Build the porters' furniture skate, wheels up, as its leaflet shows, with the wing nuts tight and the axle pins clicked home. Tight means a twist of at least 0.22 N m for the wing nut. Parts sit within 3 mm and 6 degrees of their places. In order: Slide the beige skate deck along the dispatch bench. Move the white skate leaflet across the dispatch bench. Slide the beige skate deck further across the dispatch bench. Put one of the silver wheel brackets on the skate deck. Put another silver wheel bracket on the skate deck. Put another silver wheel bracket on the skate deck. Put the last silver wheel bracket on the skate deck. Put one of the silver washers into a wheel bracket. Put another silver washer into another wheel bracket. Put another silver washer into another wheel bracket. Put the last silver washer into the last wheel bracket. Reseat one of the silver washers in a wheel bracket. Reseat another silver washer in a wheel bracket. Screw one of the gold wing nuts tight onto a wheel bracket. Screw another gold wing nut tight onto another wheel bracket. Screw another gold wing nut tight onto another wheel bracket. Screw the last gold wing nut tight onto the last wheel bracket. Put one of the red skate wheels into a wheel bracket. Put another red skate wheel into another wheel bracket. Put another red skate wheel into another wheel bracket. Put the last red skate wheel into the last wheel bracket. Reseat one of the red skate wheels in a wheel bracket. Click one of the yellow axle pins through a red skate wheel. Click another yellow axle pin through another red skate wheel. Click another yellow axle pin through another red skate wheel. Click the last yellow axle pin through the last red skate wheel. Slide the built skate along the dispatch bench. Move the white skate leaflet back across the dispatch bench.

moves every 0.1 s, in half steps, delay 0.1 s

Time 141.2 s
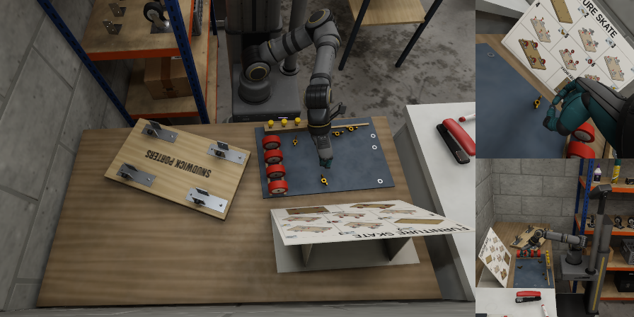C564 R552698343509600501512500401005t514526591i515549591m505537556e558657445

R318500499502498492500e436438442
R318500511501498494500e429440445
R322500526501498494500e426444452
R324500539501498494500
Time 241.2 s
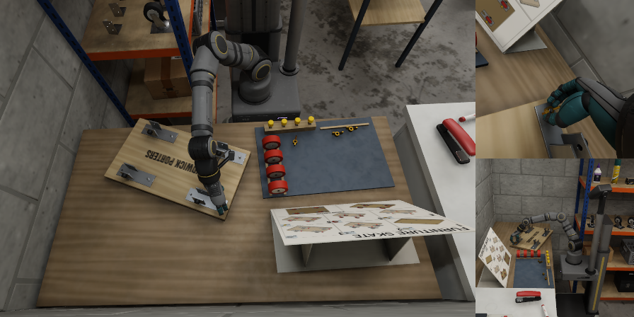C564 R475711313500600501516501401019t511523604i520554606m506555606e472647414

R498494495497616501500m499499499
R498492495496614503500m499498499e589488472
R497492494496608503500t505503500
R497492494498602504500
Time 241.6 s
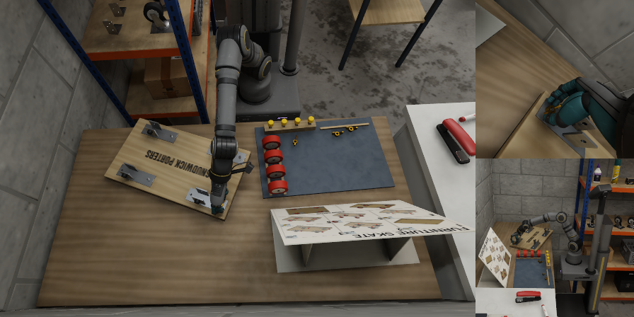C564 R475711313502600501458502409020t510523604i520554606m506556605e488640412

R496492495498592504500t506503500m499496499
R497494496498584504500t507504500m499495499
R496494498498574504500t508505500
R496494498499566502500t509506499
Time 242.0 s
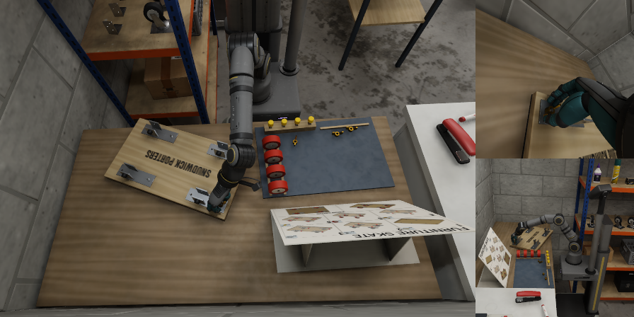C564 R474711312501600500417501444021t509522605i520554606m506556606e496644404

R496496500499558502500t510507499m498494498
R497496501499552502500t512507499
R497496501500544500500t513508499m498493497
R497496501502536501500t514509499
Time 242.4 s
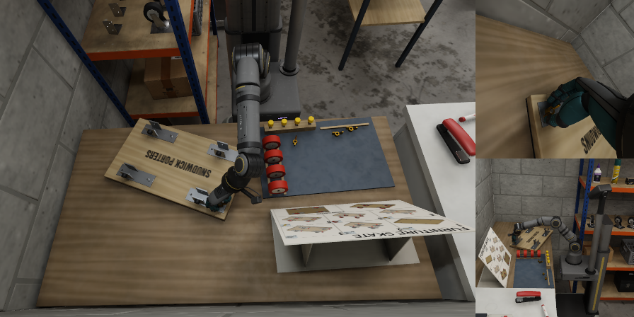C564 R474711311500600499404500471022t507521605i520554606m506556606e499648399

R497496501502526501500t515509498
Rt516510497m498492496
Rt517511497
R499496502500504500500m498491496
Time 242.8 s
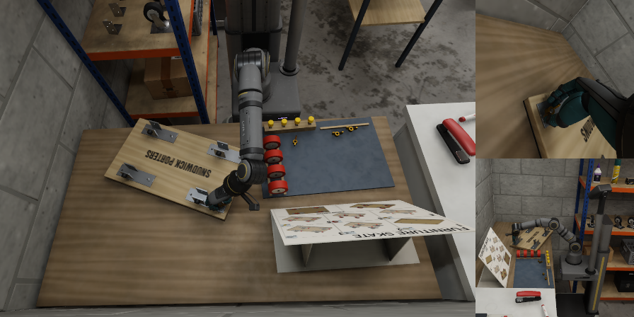C564 R474711311500600500402500482021t507522605i520554606m506556606e499651396

Rt518512497
Rt519512497m498491496
Rt520513496
R499496502500496500500t520510497i500504500m497494496
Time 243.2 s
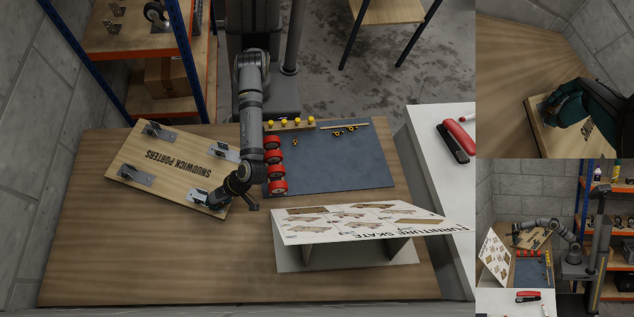C564 R474711311500600499402500482021t508522605i520554606m506556606e499651397

R499494502500472500500t521503497i500509500m497501496
R499492502500450500500t521499497i500511500m496505497
R501478503500444500500t521497497m497506498
R507462504500446500500t518498497m498505499
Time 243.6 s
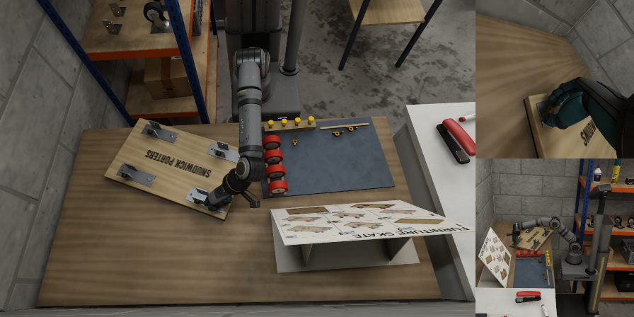C564 R473711312500600500404500472029t513519604i520562606m504560604e498648399

R517436516500452500500t506499499m499504500
R533420533500448500500t489495502m502504502
R556430556500432500500t484495503m503502503
R577454574500416500500t486496502m503501502
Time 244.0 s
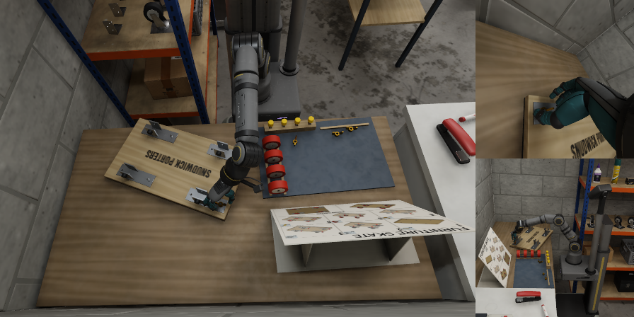C564 R476703313500600499416500446038t527516603i520566606m502566604e497641407

R591478586500402500500
R597492591503396499500
R599498595503394499500
R598500594503394499500
